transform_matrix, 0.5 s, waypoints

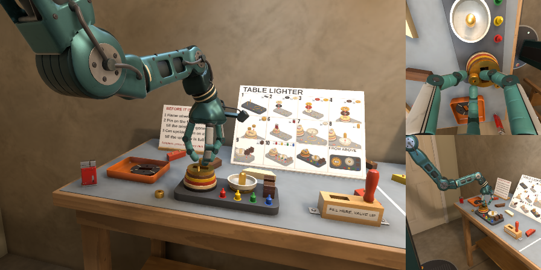R 557 -72 89, -5 2 -100, -88 48 5, 29, tips 0 -23 153, 20 11 152, -19 11 153. Base. Camera -19 -307 300, 90 37 -24, 39 -92 4
matrix: -0.477 -0.877 -0.048 0.557 -0.879 0.477 0.023 -0.072 0.003 0.054 -0.999 0.089; gripper: 0.029; thumb: 0.000 -0.023 0.153; index: 0.020 0.011 0.152; middle: -0.019 0.011 0.153
base: 0.000 0.000 0.000

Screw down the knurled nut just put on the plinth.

matrix: -0.479 -0.877 -0.049 0.556 -0.878 0.478 0.024 -0.071 0.002 0.054 -0.999 0.087; gripper: 0.028; middle: -0.019 0.012 0.153
